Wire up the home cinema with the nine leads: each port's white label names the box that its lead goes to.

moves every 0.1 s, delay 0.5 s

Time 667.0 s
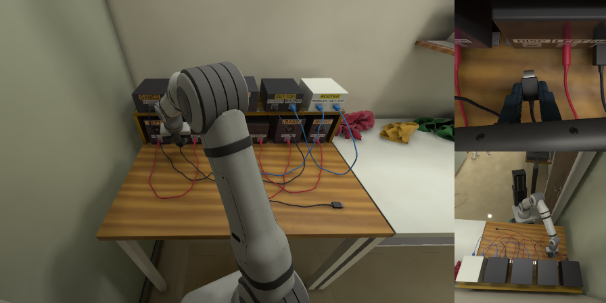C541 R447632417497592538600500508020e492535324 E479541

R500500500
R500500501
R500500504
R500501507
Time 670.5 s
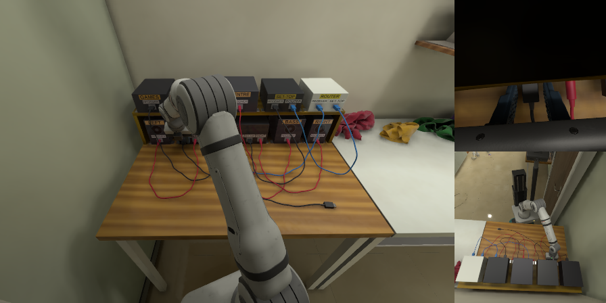C541 R447637428499592539600501501033e489542333 E479541

R502453472499508500500
R502455472499513500500
R506460472500516500500
R513467474500518499500
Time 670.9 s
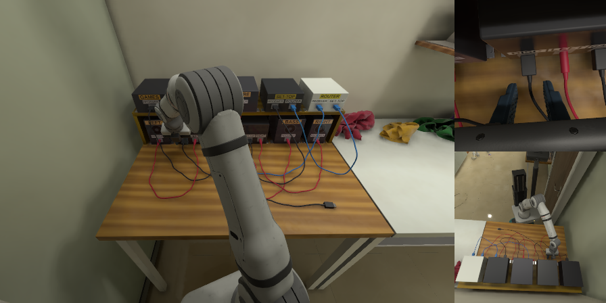C541 R448631418499592539600501501033e492535324 E479541

R525478474499519500500
R537488475499519500500
R546498477500517500500
R550505478500515499500
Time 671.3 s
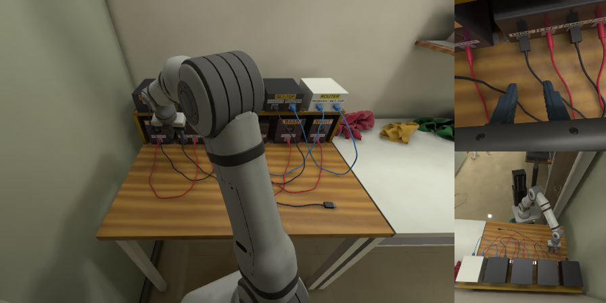C541 R448612405503592539599501490033e497527311 E479541

R552508479499514499500
R552508480499514500500
R552508481500514500500
R552508480500514500500
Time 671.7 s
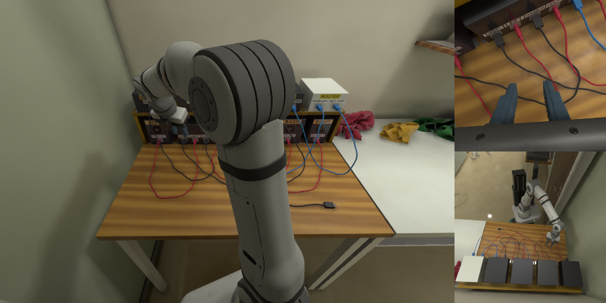C541 R458602394513592536593501464033e503523301 E479541

R552508480500514500500
R552509480500514499500
R551509480500514499500
R551508480499514500500
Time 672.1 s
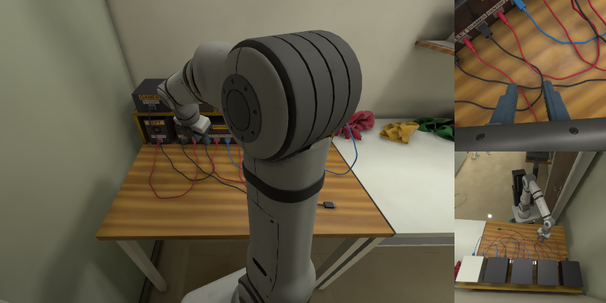C541 R480605385520593532583501444033e513519291 E479541

R551508480499514500500
R551509480500513499500
R551509480500513499500
R552508480500514499500
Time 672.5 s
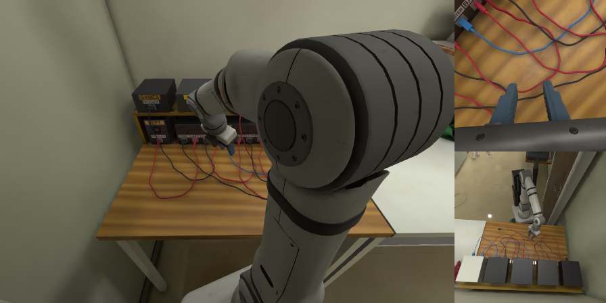C541 R502608377526592528570502428033e519518282 E479541

R552508480500514500500
R551508480500514500500
R551509480499514499500
R551511481499514499500
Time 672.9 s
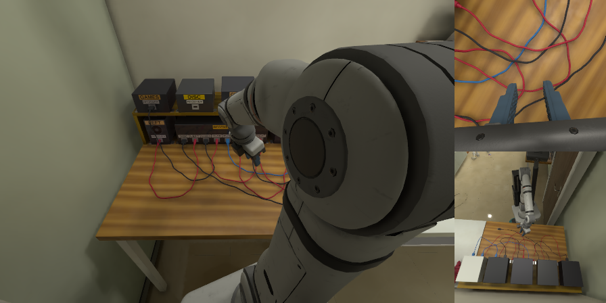C541 R524612368531593522554502416033e522518274 E479541

R550514481500513499500
R549517481500513499500
R547520482500512499500
R543521485500511499500
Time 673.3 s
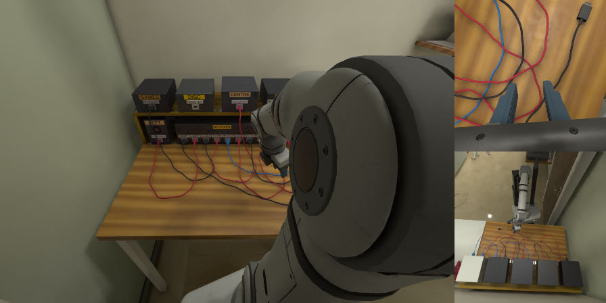C541 R546616360534593515536502407033e521518269 E479541

R533518488500509500500
R522513492500506500500
R512506497500503499500
hold
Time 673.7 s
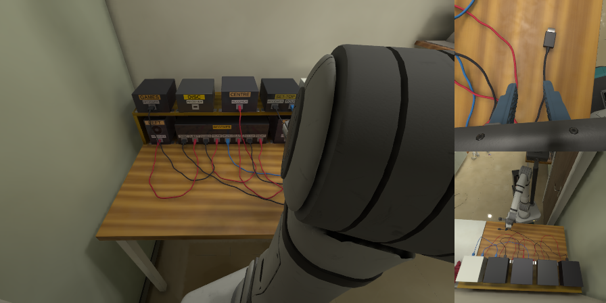C541 R568622351537593507516501401033e521518273 E479541

hold
hold
R500500500
hold
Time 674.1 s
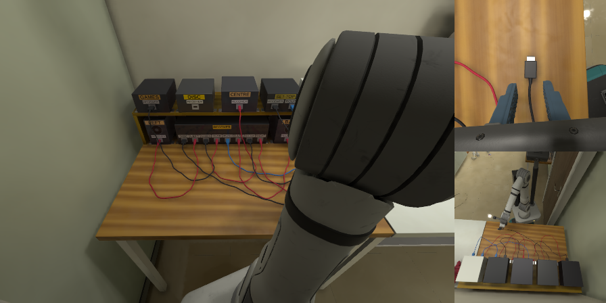C541 R582630345537593503503501400033e524518281 E479541

R502502500500501500500
R505507500500502500500
R508513501500504500500
R510518501500505500500
R509519502500505500500
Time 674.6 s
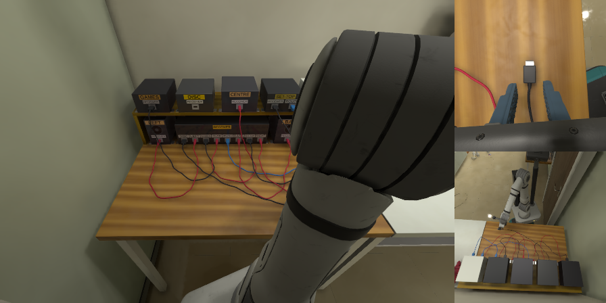C541 R583630345538593502502501400033e525518281 E479541

R506518501
R503515500500502500500
R501513500
R500509500
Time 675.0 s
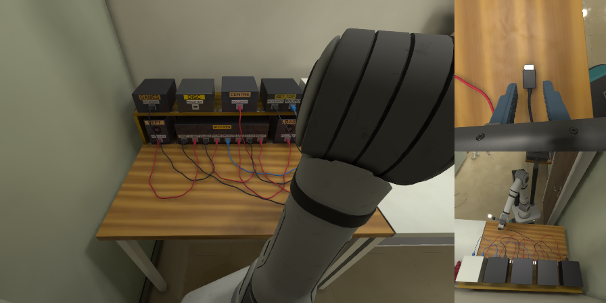C541 R586634345538593500498501400033e527518285 E479541

hold
hold
hold
R500500500500500500467
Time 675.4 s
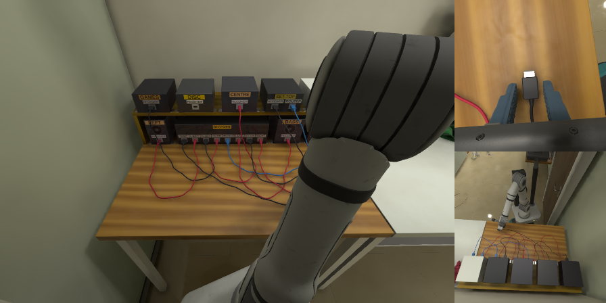C541 R588642346538593499493501400033e532520292 E479541

hold
hold
hold
hold
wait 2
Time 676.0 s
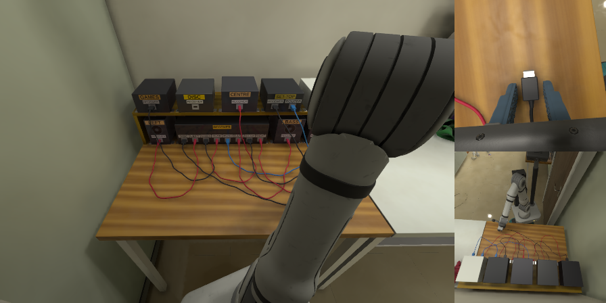C541 R588643346538593499493501400033e533520294 E479541

hold
R498491501500497500500
R496480503500495500500
R493467505500492500500
R489458508500489500500
R482455511500487500500
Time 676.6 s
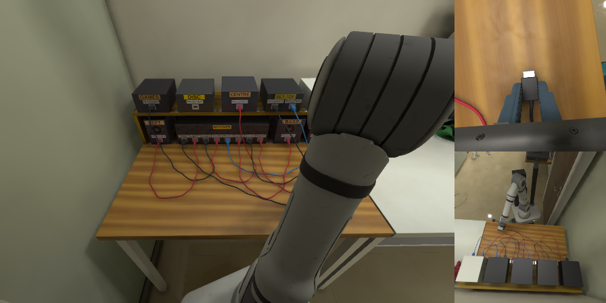C541 R588643346538593499493501400020e533520294 E479541

R475457514499486500500
R468461518499485500500
R463465520500485500500
R461466521501485500500
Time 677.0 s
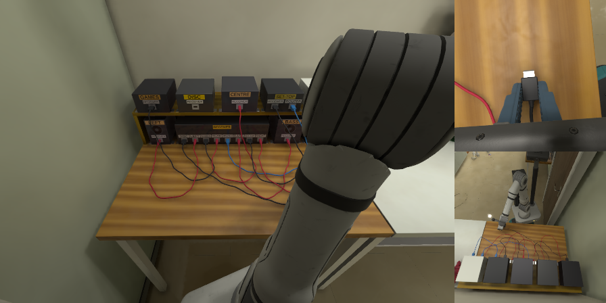C541 R586636347538593501500501400020e529519287 E479541

R460467522500485501500
R459468522500485501500
R459470522500485501500
R457472522500485500500
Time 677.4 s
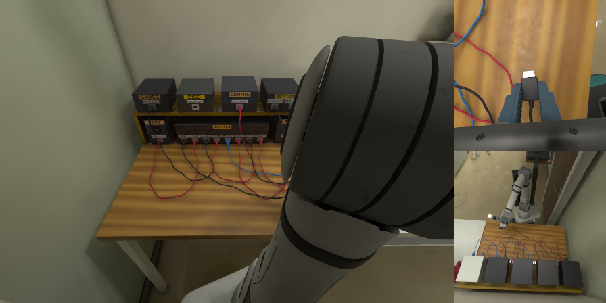C541 R576617353537592508521500402020e521518274 E479541

R455475524500484500500
R454479525500484501500
R453483526500484501500
R451488526500483500500
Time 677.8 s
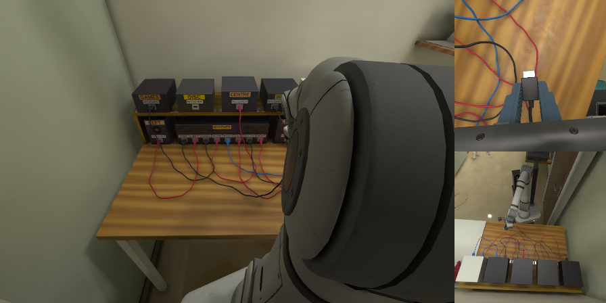C541 R559603361535592517542501409020e519518266 E479541

R449492527501483500500
R449496527501484501500
R450499527500484501500
R449501527500484500500
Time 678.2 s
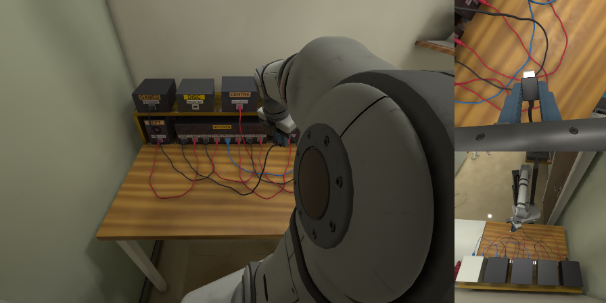C541 R540592371530592524562500421020e522518266 E479541

R449502527500484500500
R449502526500484501500
R449502526501483501500
R449502526501483501500
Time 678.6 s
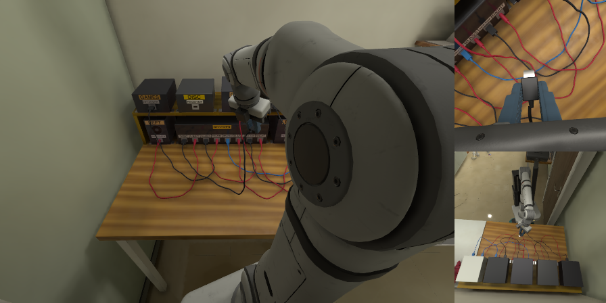C541 R518587382523592531579501438020e522518274 E479541

R450502527500484500500
R453504529500485500500
R458506531500485501500
R470508535501486501500
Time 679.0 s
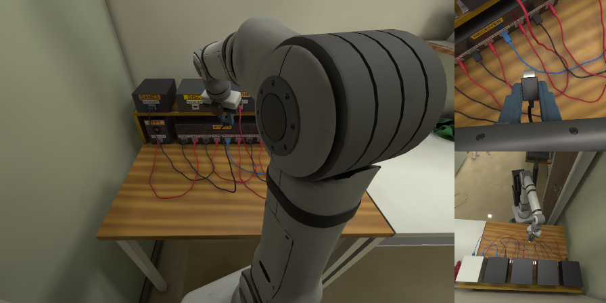C541 R497587393516592535591500459020e518518286 E479541

R481510537501488501500
R491511532500492500500
R498508524500495500500
R500504513
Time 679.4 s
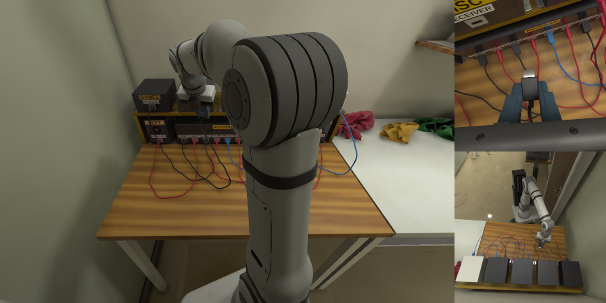C541 R475588404507592537598500481020e511521299 E479541

hold
R500499499501500500500
R501500499
hold
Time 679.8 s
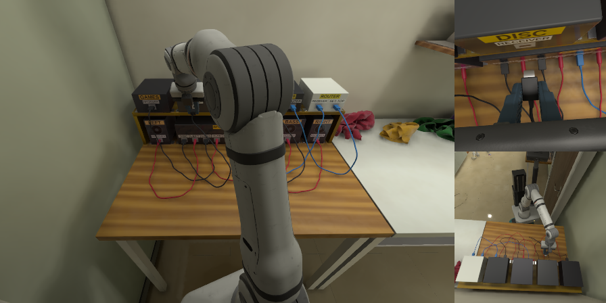C541 R466592418500593538600500499020e505526313 E479541

hold
R500500504
R500500508
R500501509
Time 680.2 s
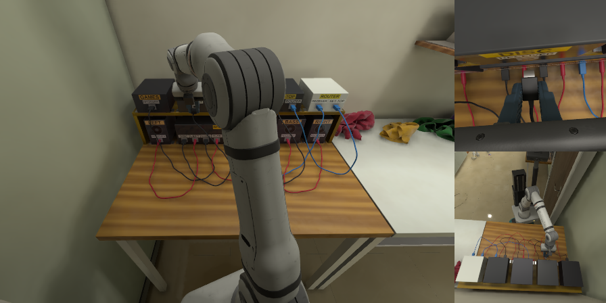C541 R466593422499592539600500501020e504527315 E479541

R500501507
R500499507
R500499507
R500500507
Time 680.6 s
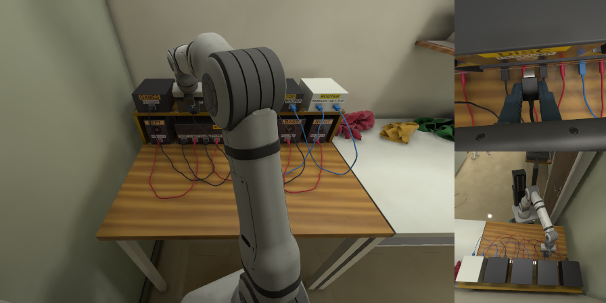C541 R466593422499592539600501501020e504528316 E479541

R500500508
R501500511
R501501513
R501501512
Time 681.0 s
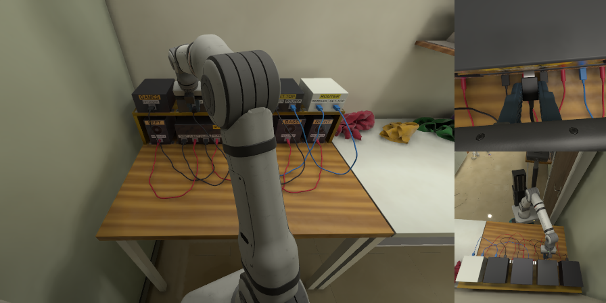C541 R466594426499592539600501501020e503529319 E479541

hold
R501501507
R501500503
R501500501
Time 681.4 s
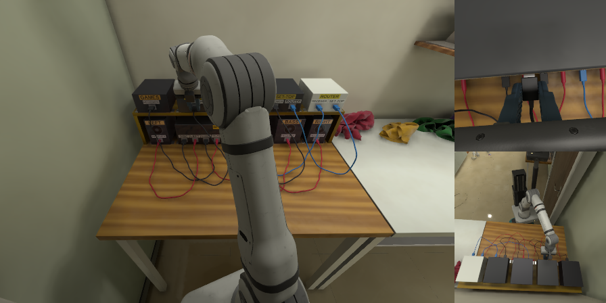C541 R466593428499593537600500501020e502530322 E479541

R501500499
hold
hold
R501500500
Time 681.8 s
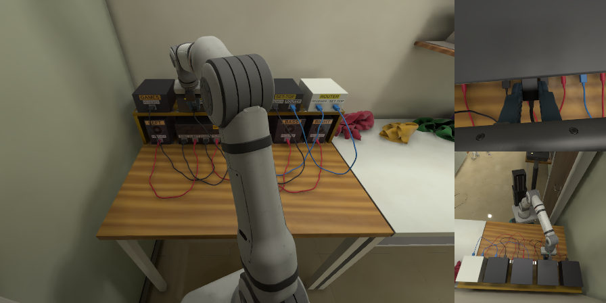C541 R466593428499593537600500501020e502531322 E479541

R501500502500500500513
hold
hold
hold
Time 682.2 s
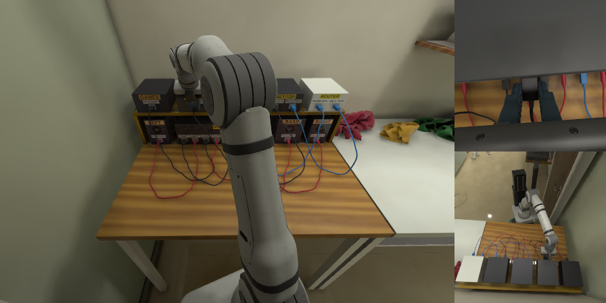C541 R466594428499592539600501501020e503530320 E479541

hold
hold
R499491495
R501482489
R507475480
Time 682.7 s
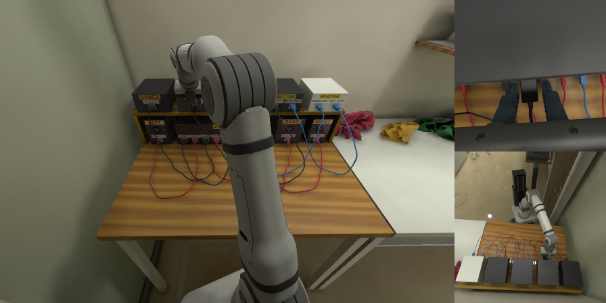C541 R466594428499592539600501501033e503530321 E479541

R514474473
R525480465501500500500
R533489461
R538494459501500500500
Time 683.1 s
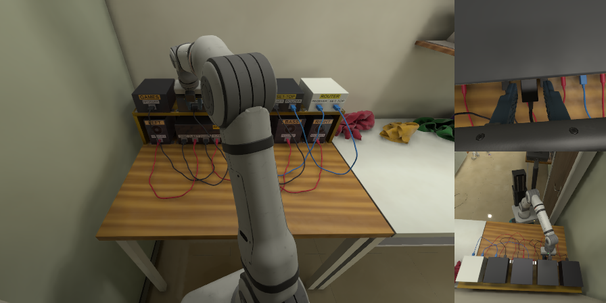C541 R466593427499592539600501501033e503530320 E479541

R538496459501500500540
R538496458501500500540
R538495458501500499540
R538495459501501499540
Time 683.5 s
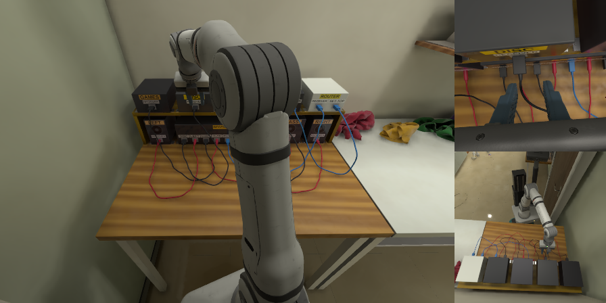C541 R472583417499592540600501501033e508524308 E479541

R538496459501501500540
R537496460501500500540
R535496462501500499539
R527497470
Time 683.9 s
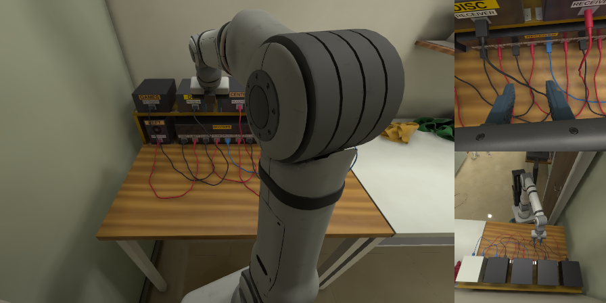C541 R488581399498591542600501501044e518518287 E479541

R519498480500500500500
R510499491500500500500
hold
hold
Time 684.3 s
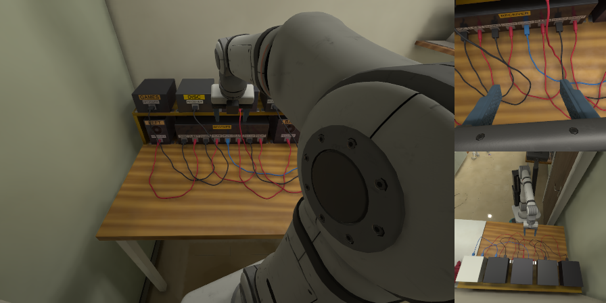C541 R504579382499590544600501501080e524518266 E479541

hold
hold
hold
hold
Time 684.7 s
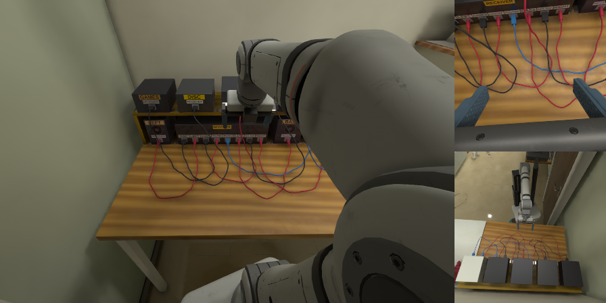C541 R513578372499589545600501501110e524520254 E479541

hold
hold
hold
hold
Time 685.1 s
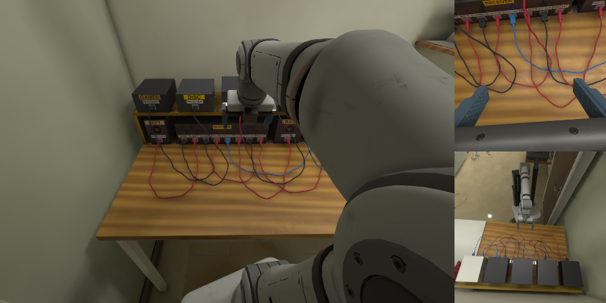C541 R513578372499589545600500501110e524520254 E479541

hold
hold
hold
hold
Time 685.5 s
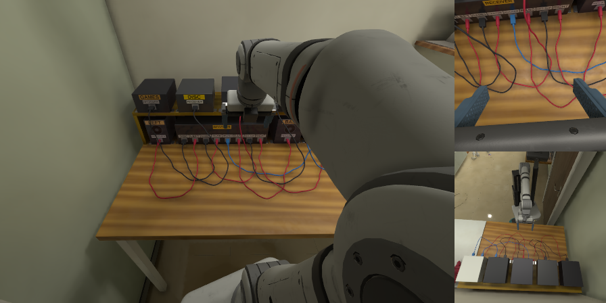C541 R513578372499589545600500501110e524520254 E479541

hold
hold
hold
hold
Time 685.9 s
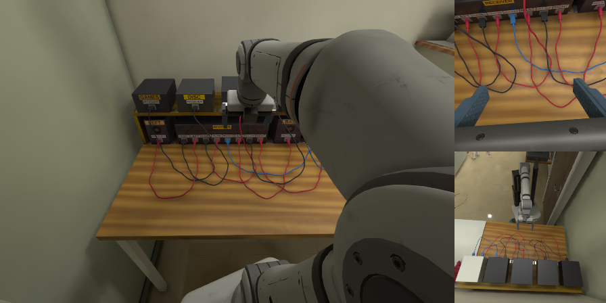C541 R513578372499589545600500501110e524520254 E479541

done
